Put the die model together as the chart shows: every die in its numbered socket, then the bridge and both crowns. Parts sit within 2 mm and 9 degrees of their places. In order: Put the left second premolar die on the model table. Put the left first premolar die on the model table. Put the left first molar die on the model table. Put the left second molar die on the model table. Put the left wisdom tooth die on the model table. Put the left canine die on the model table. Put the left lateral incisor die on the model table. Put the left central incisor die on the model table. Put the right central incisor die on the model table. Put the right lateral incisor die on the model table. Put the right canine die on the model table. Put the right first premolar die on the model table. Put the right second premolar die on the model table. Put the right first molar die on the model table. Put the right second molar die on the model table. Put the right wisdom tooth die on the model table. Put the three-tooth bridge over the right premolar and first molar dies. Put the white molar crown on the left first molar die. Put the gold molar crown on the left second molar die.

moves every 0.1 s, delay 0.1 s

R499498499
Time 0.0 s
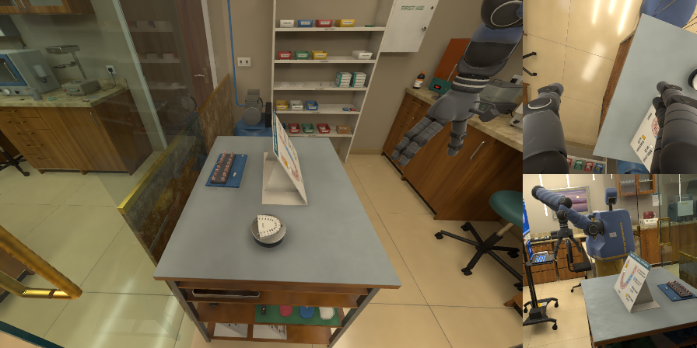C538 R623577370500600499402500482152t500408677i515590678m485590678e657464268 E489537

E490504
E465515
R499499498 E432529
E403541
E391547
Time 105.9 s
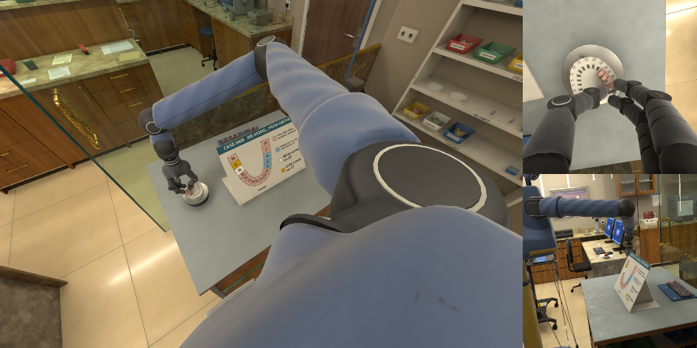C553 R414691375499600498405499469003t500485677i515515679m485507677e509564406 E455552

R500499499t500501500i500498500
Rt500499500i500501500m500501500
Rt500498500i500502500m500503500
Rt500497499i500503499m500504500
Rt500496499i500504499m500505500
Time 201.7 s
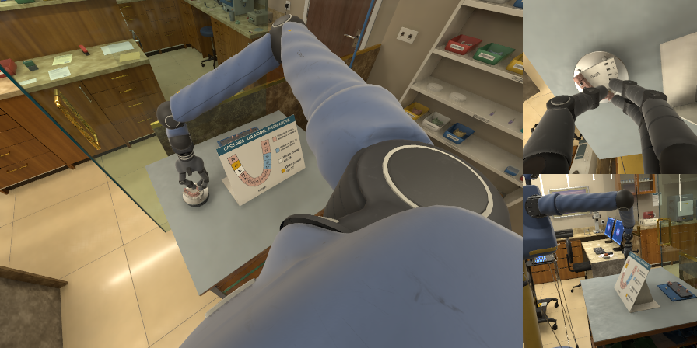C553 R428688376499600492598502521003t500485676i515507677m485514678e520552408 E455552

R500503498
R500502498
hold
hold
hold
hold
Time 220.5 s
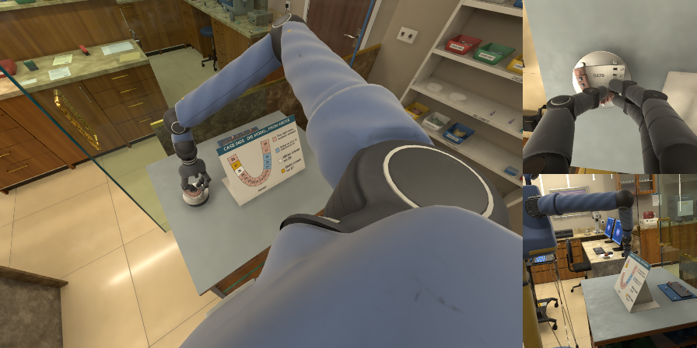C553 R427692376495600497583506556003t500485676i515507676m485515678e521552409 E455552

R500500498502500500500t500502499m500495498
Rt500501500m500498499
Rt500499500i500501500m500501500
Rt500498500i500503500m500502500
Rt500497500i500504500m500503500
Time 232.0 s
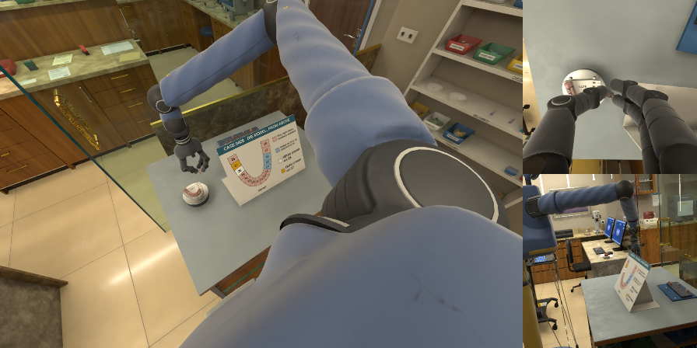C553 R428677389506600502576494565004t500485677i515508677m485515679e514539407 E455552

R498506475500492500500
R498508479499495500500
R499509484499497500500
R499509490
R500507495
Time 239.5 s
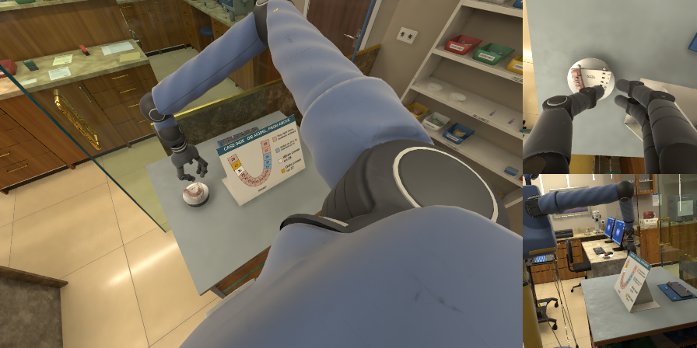C552 R427678386509600503574492567017t500479677i515518678m485519678e511540407 E455552

R506499545500518500500e515503503
R506501547500519500500
R507502548501519500500
R509503547501519501500
R511504547501519501500
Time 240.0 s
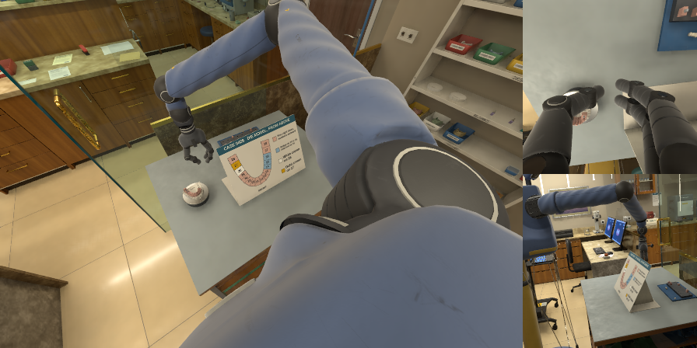C553 R430678410509600499592492539017t500479677i515518678m485519678e518541408 E455552

R513503547501519501500
R514503547501519500500
R515504546501519500500
R517504545501519501500e506510501
R519503544501519501500e505508502
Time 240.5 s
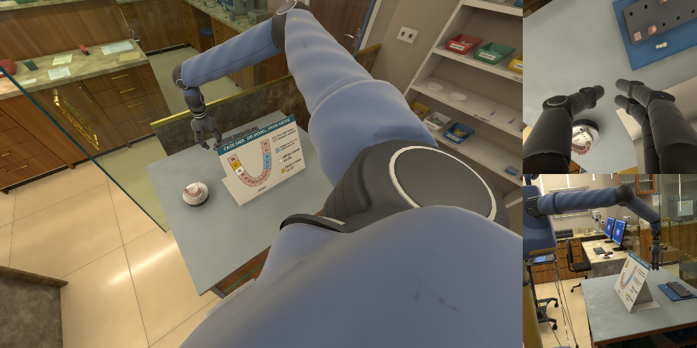C553 R437681435508600496600492505017t500479677i515518678m485519678e523546409 E455552

R521503543501519501500
R521503540501518500500
R521504537502517500500
R519503534502516500500
R518504530501514500500
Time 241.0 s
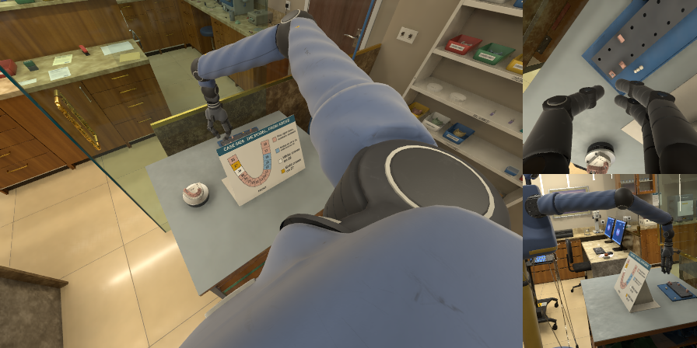C553 R448684458505600494596493472017t500479677i515518678m485519678e527551409 E455552

R516504527501512500500
R514506523501511500500
R512507520501510500500
R510508517501508500500
R508508514501505500500
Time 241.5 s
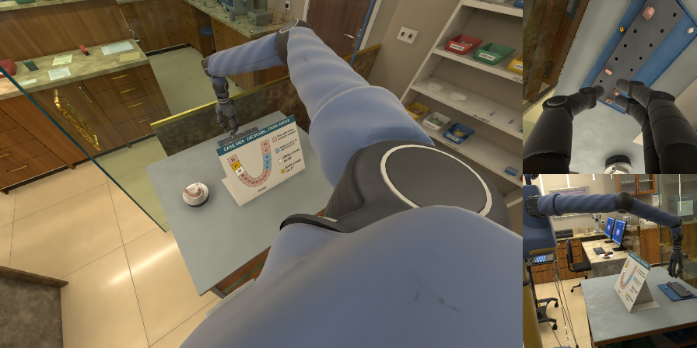C553 R456688472504600493587493451017t500479677i515518678m485519678e526556409 E455552

R506510509501503500500
R504509505
R503506502
R502503500
hold
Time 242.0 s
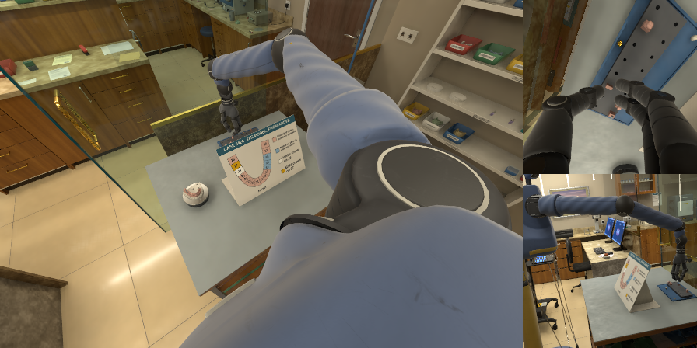C553 R459693477504600494584494447017t500479677i515518678m485519678e523560408 E455552

hold
hold
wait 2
R500501498
R500503498
R500507498500501500500
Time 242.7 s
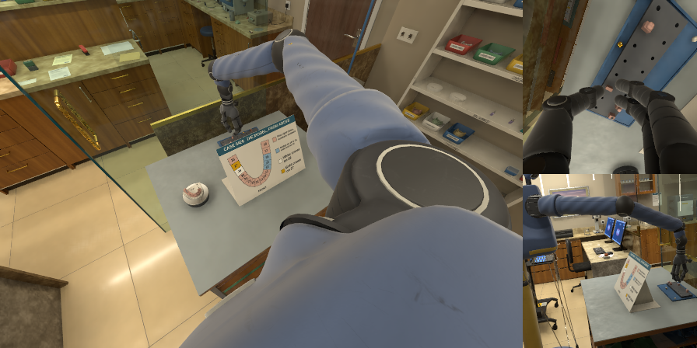C553 R459695478504600494584494447017t500479677i515518678m485519678e523561408 E455552

R500509498
R500510497501501501500
R500508498
R501506498
R500504498
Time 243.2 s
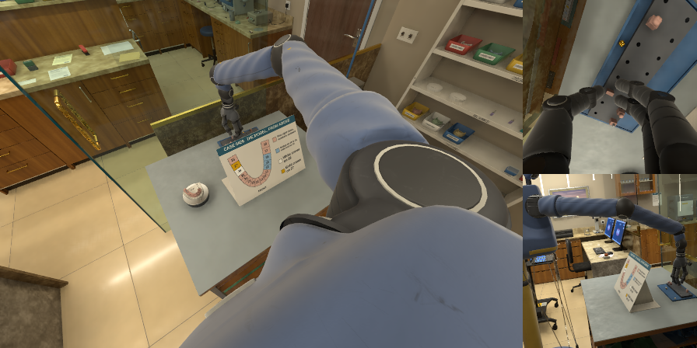C553 R459700477503600495584495445017t500479677i515518678m485519678e523564408 E455552

R500502498
R500501498
hold
hold
Rt500506500i500495500m500496500
hold
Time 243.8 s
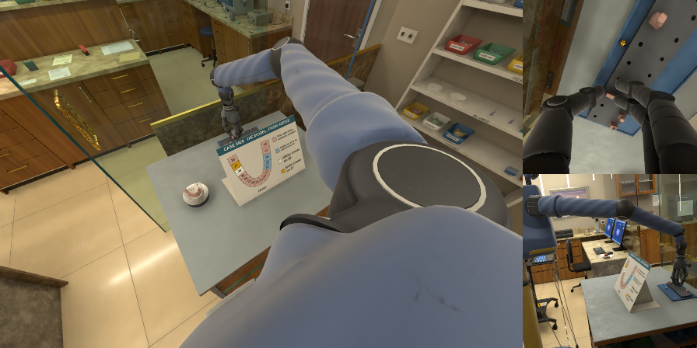C553 R459702477503600495584495445017t500479677i515518678m485519678e522566407 E455552

Rt500506500i500495500m500496500
Rt500506500i500495500m500495500
Rt500501499i500495500m500501500
Rt500500499i500495500
Rt500505498i500498499m500497499
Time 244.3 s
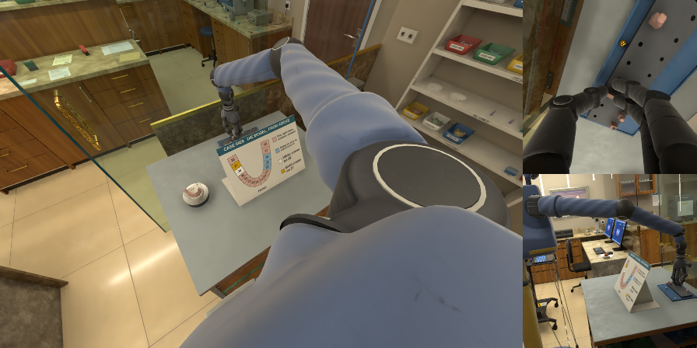C553 R459702478503600495584495445007t500485678i515513678m485516679e522565407 E455552

Rt500508498i500497498m500494498
R500499499500500500500i500497498
Rt500506498i500496498m500494498
Rt500505498m500493498
hold
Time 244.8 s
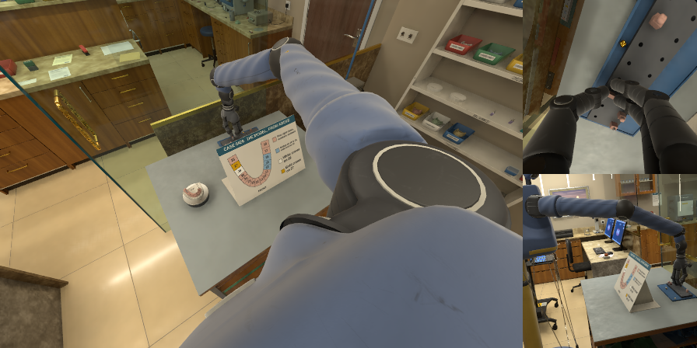C553 R459702478503600495584495445003t500488677i515509677m485517678e522566407 E455552

hold
R500497497
R500496497
R500493498
R501489498
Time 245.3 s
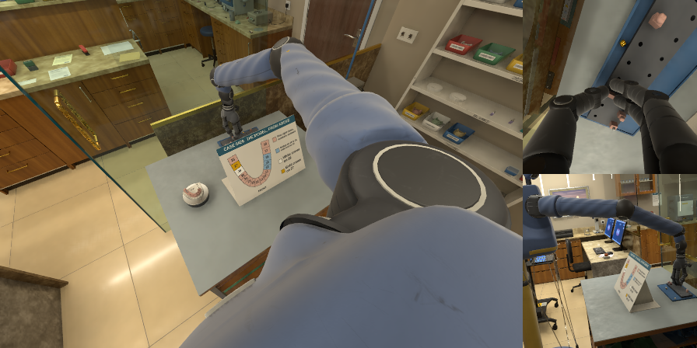C553 R459701477503600495584495445003t500487677i515509677m485517679e522565407 E455552

R501484498
R500481498
R499476495500499500500
R496472490500496500500
R491472483500492500500
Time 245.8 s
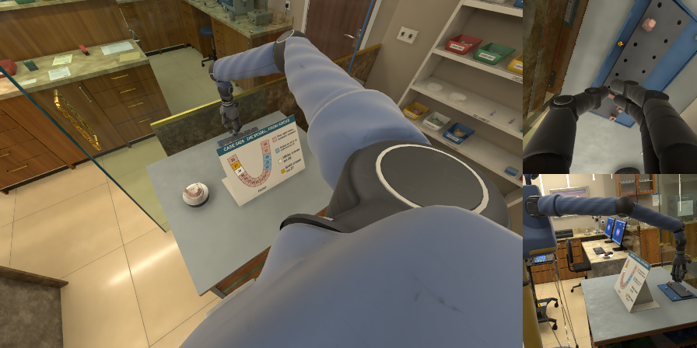C553 R459694477503600495584495446003t500487677i515509677m485517679e525560408 E455552

R487476476500488499500e496484501
R484481468499485499500e494484500
R480485463499483500500
R478488459499481500500
R478493457500480500500
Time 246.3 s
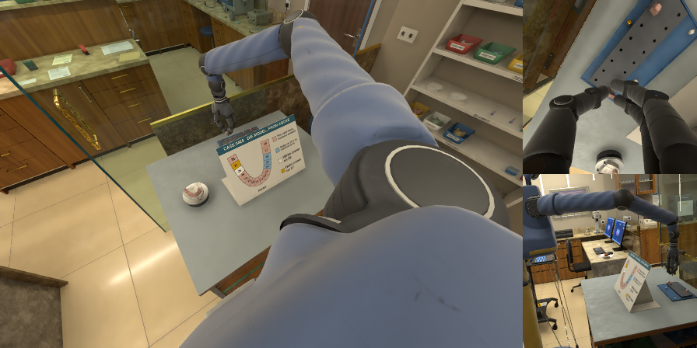C553 R451682464504600496594495466003t500487677i515509677m485517679e529550409 E455552

R477494456500481500500
R478495456499481500500
R479496454499480500500
R481496455499480500500
R482495453499480500500e488492499
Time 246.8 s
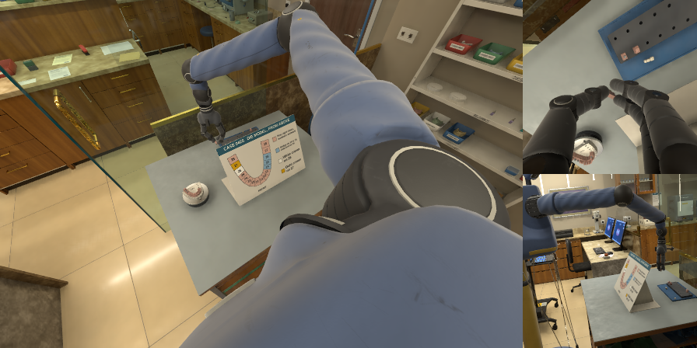C553 R440680442505600498600495501003t500487677i515509677m485517679e526545409 E455552

R484495453500481500500
R486495452500481500500
R488496451499480500500
R489495451499480500500
R491496452500481500500
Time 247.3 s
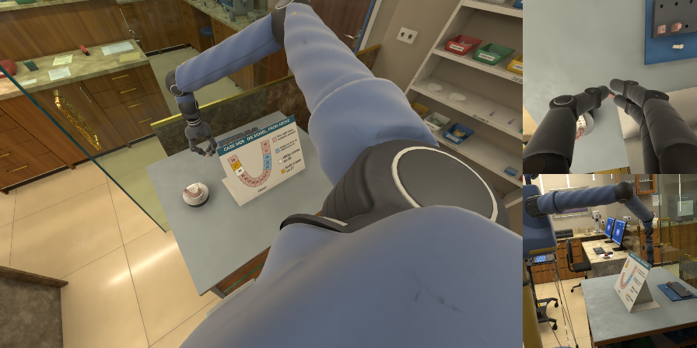C553 R431679416506600500591495540003t500487677i515509677m485517679e521541408 E455552

R493497454500482500500
R494497457499483499500
R495498460499485499500e485496497
R495499463500486500500
R496501468500487500500
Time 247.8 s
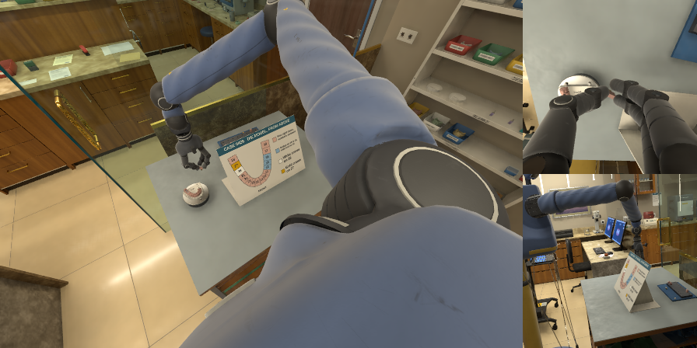C553 R428678396506600502576494564003t500487677i515509677m485517679e515539407 E455552

R497501472499489500500
R497505475499492500500
R498507479499494500500
R498508484
R499508489500499500500
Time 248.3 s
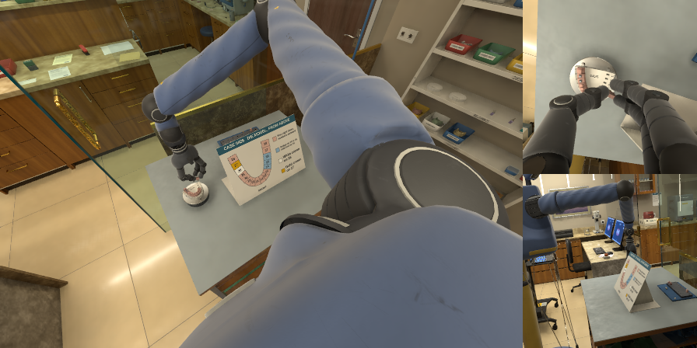C553 R426680382506600502563495578003t500487677i515509677m485517679e509539406 E455552

R499507493
R500504496
R500501498
hold
hold
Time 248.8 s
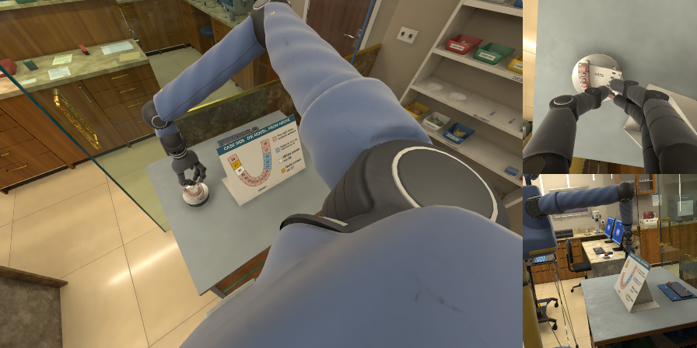C553 R426683380506600502563495578003t500487677i515509677m485517679e508541406 E455552

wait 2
R499500499500499499500
R498502499499499498500
R497505499499499496500
R496506499498498494500
R497506498498498494500
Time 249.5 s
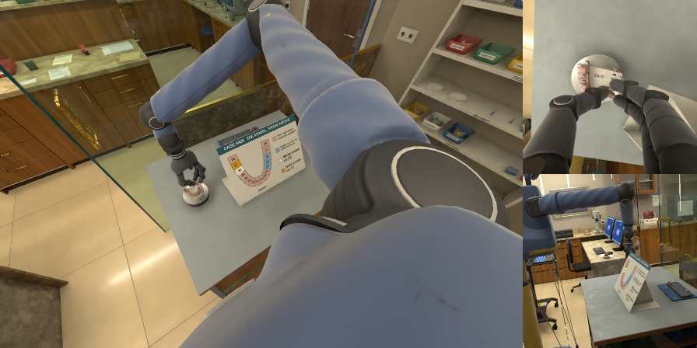C553 R424685380511599500561493579003t500487677i515509677m485517679e503542405 E455552

R498505498498498495500
R500505499499499496500
R500504499
R500503499500500499500
R500502499
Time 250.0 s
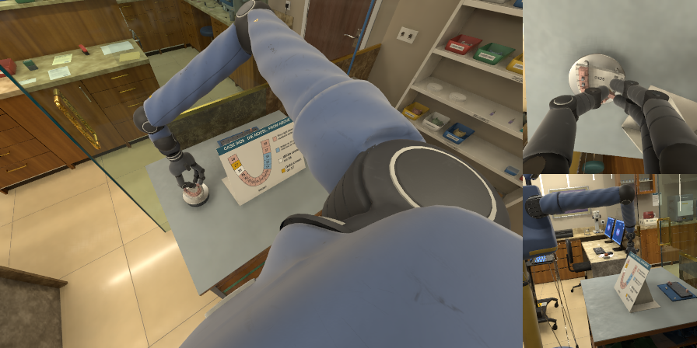C553 R424688380517599498559491580003t500487677i515509677m485517679e498544404 E455552

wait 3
R500498498
hold
hold
R500499498500500501500
R501499498
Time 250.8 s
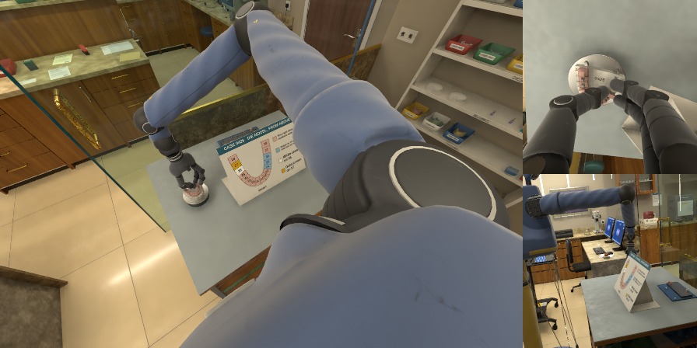C553 R424689380517599498559491580003t500487677i515509677m485517679e497545404 E455552

R502499498499501502500
R501499499498501503500
R501500499
R501500498499500502500
R501501498
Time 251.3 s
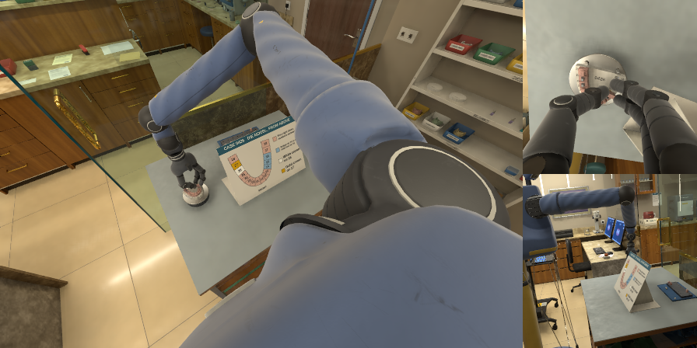C553 R424689380514599496560495580003t500487677i515509677m485517679e501545405 E455552

R501502498
R500502498
R500501498
hold
hold
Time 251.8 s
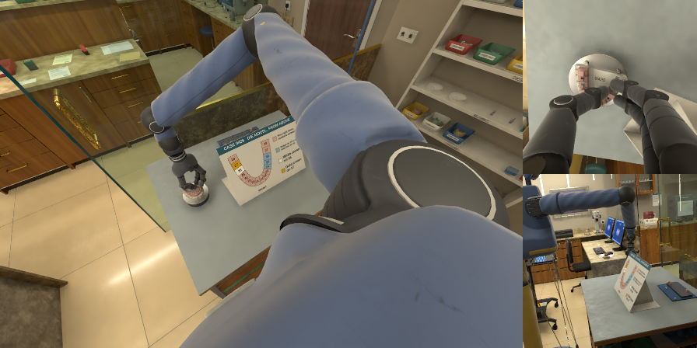C553 R425691379513599496560496580003t500488677i515509677m485517679e502546405 E455552

hold
hold
hold
R500499498501501500500
R500500498502501501500
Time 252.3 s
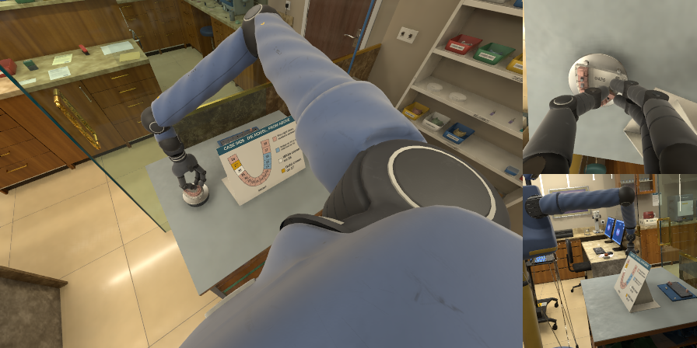C553 R425691379513599496560496580003t500488677i515509677m485517679e502546405 E455552

R500500497503500502500
R501500497504500502500
R501500497504500502500
R500501497504500502500e497498499
hold
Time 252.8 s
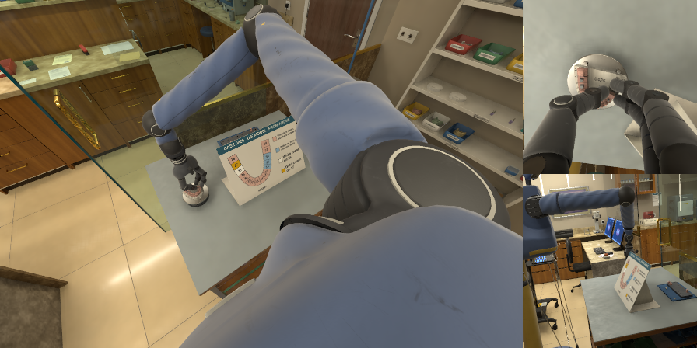C553 R425692379509600502561493579003t500488677i515509677m485517679e502546405 E455552

R500499498t500503499m500494498
R500499498501500500500t500501499m500498499
Rt500499500i500501500m500501500
R500499498t500498500i500503500m500502500
Rt500496500i500504500m500503500
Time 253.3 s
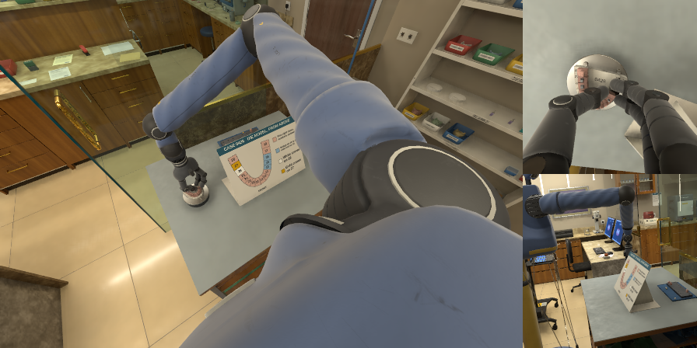C553 R425693379509600504561491579005t500487677i515509676m485519679e501546405 E455552

Rt500495500i500505500m500504500
Rt500492500i500506501
Rt500493500i500506501m500500499
Rt500494500m500497499
Rt500496501i500503501
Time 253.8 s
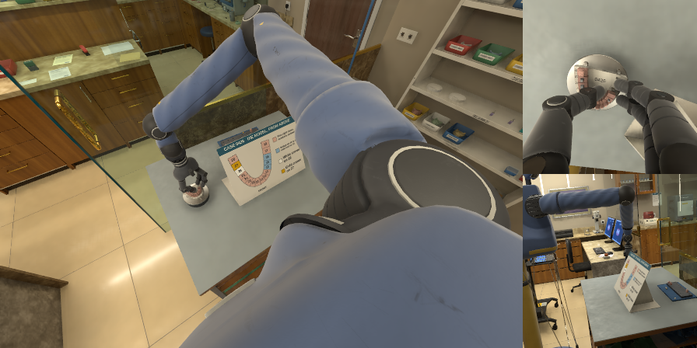C553 R425693379509600504561492579018t500479676i515517677m485521678e501546405 E455552

Rt500497501
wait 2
R500495499t500499501
R500490499
R500480499t500501500
R500473500500501500500t500502500
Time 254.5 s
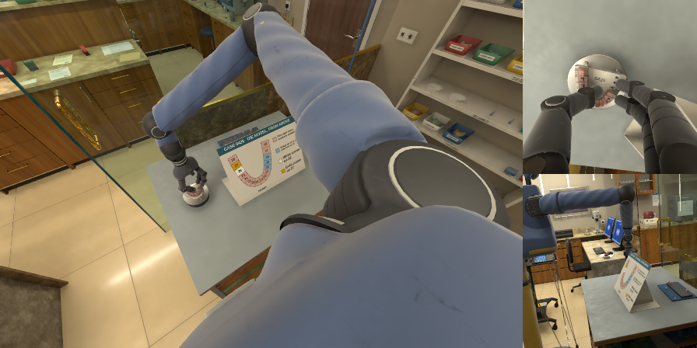C553 R425691379509600504561492579020t500477677i515519678m485519678e502545405 E455552

R500472506502504501500
R502476513503508502500t500502500
R502481522505512503500
R502486528507516503500
R502493531508517503500
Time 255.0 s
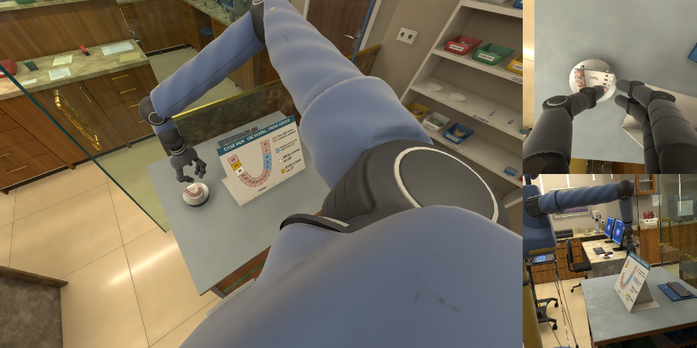C552 R425679385507600507569490572017t500479677i515519678m485519678e509538406 E455552

R502497533508518503500
R503500532508518502500
R503501532509517502500
R503502532509517501500e495502499
R504503532509518501500
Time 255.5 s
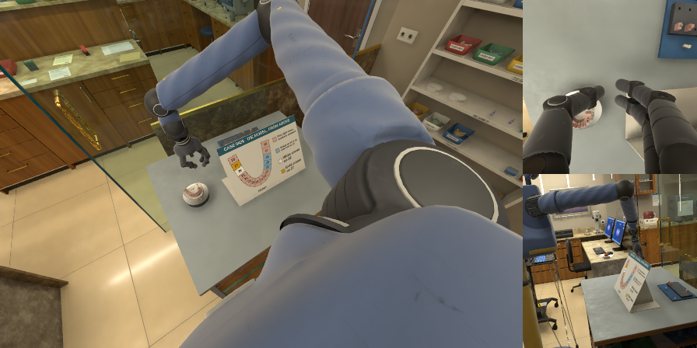C553 R427678403506598519588486545017t500480677i515519678m485519678e512539407 E455552

R505503532510518500500
R508503533510518500500
R509503532509517499500
R510503531509517498500
R511503531509518498500
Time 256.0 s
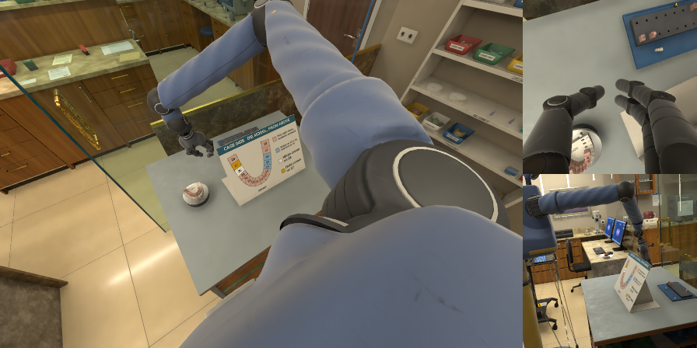C553 R431680421514594531598482512017t500480677i515519678m485519678e509541406 E455552

R512503531509518497500
R514503530509517496500
R514503529509517496500
R516503529508518495500e478514494
R516504528508517495500e475515493
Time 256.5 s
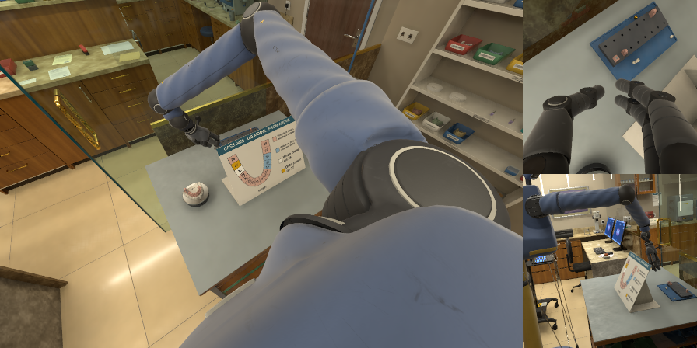C553 R438682440532587537594477474017t500480677i515519678m485519678e499547404 E455552

R515505526507516495500e474517492
R514506524507515495500e470515490
R512505521506513495500e468511488
R510507518505511495500e471517488
R509508515503509496500e478522490
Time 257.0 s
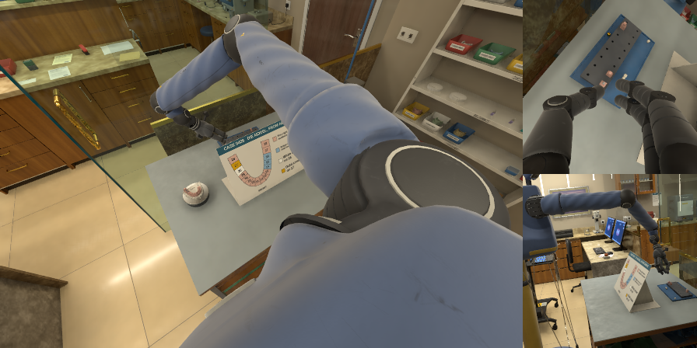C553 R446685452548580535582474449017t500480677i515519678m485519678e488551400 E455552

R508510512503507497500e483523491
R506509509502504498500e486518492
R504511504501502499500
R502506502
R501504499
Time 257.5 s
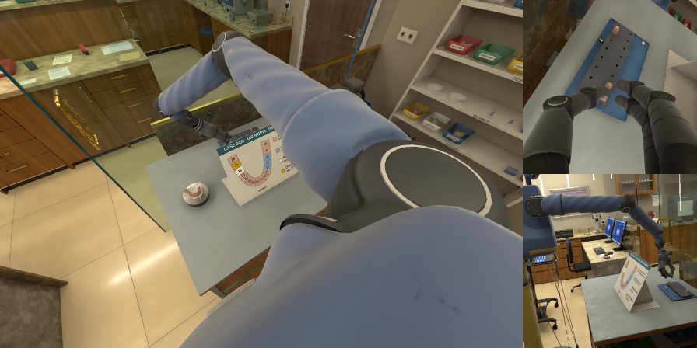C553 R450692459555577532574472439017t500480677i515519678m485519678e481560397 E455552

R500501498
hold
hold
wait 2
R500500499
R500502499
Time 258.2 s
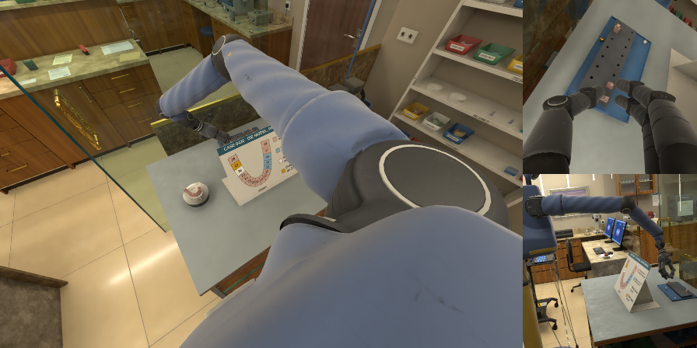C553 R450693459555577532574473439017t500480677i515519678m485519678e481560397 E455552

R500506499
R500509499
R500509498
R500508498
R501506498
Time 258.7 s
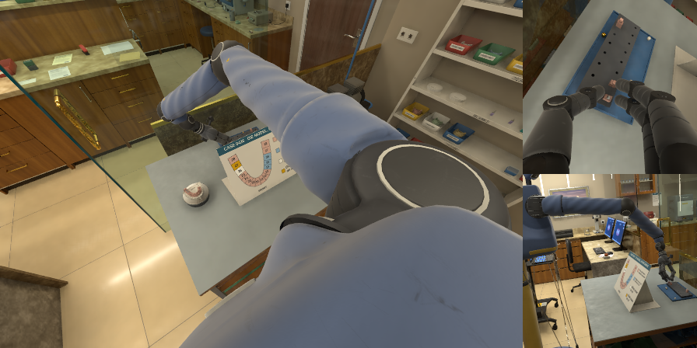C553 R450698459555577532574472439017t500480677i515519678m485519678e480564396 E455552

R501505498
hold
R500500499
Rt500504500i500496500m500496500
Rt500505500i500495500m500495500
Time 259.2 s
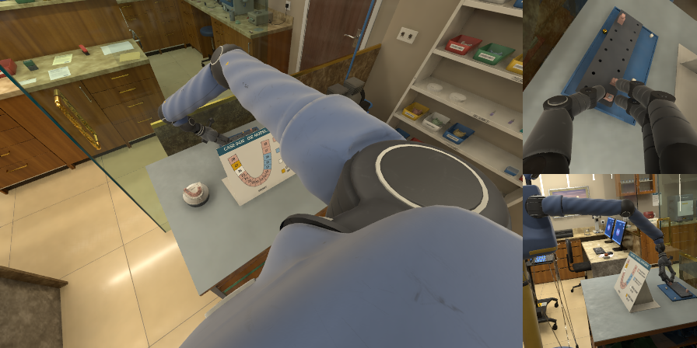C553 R450700459555577532574473439016t500481677i515519678m485519678e479566395 E455552

Rt500505500i500495500
Rt500505500i500495500m500495500
Rt500499500i500495500m500500499
Rt500499500i500495500
Ri500495500
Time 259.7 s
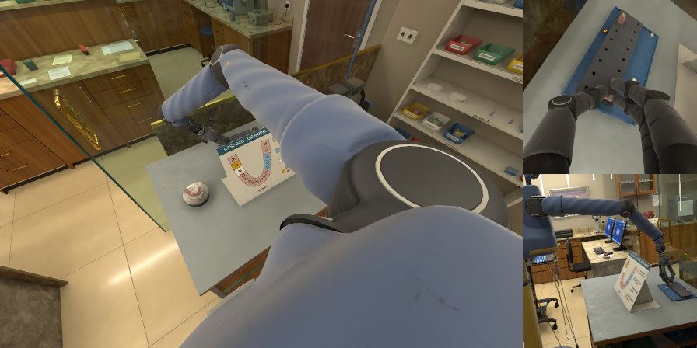C553 R450700459555577532574473439006t500485677i515511678m485516678e479566395 E455552

Rt500504499i500499499m500497500
Rt500506498i500499498m500495499
Rt500504499i500501499m500496500
Rm500496499
hold
